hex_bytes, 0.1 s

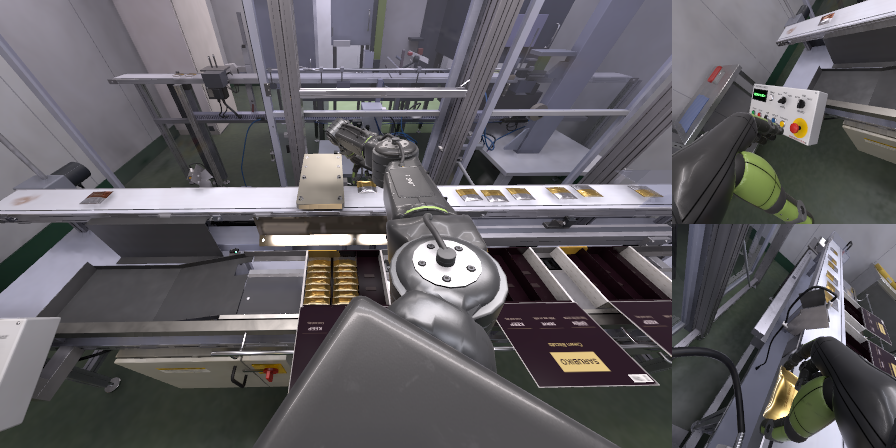R 115 485 710, 1 100 1, 100 -1 1, 46, tips 15 4 124, 15 87 125, 6 44 71, -10 40 63, -21 40 57. L -496 264 -52, 0 100 0, 83 0 -56, 96, tips 15 12 123, 21 -106 124, 4 -106 125, -13 -107 122, -28 -104 102. Base. Head -56 45. Camera 624, 0 71 71, 100 0 0

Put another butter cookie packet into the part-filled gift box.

7BA8037A1800800800ACA800800800800800800800800800800800800800800800800800800800800800000800800800800800800800800800800800800800800800800800800800800
